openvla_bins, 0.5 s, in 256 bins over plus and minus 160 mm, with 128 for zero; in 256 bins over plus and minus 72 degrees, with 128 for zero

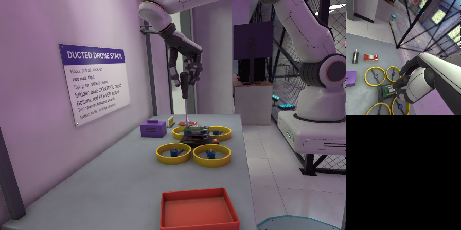R 48 -139 828, 7 97 24, 82 -19 54, 46, tips 21 33 176, 34 100 178, 9 100 178, -14 55 91, -30 55 83. Base. Camera 1215, -8 -97 -25

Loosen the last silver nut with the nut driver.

128 128 128 129 152 134 70 128 131 128 128 124 128 128 124 128 128 129 130 128 128 128 128 128 128
